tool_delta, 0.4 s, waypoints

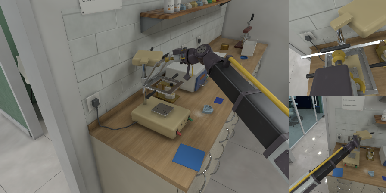R 97 325 862, -77 31 56, 59 0 81, 40. Camera 712, -1 53 85, 100 1 0

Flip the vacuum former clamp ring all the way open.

R529500531500500500500
